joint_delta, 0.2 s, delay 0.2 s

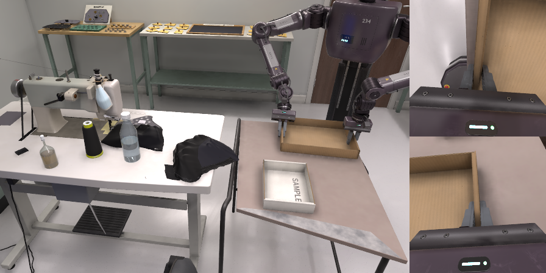R joints 72 48 -119 98 -2 -29 -86, 554 -144 723, 65 28 -71, 40 -92 0, 9. L joints 74 39 -104 99 -66 -16 -8, 421 149 718, 1 -3 -100, 40 -92 3, 15. Torso joints 678. Base. Camera 1809 283 1528, -69 -48 -54, -57 82 0

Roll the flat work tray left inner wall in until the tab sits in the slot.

R474490484477568507472498 L504492502494488506505491 T499 B500500500
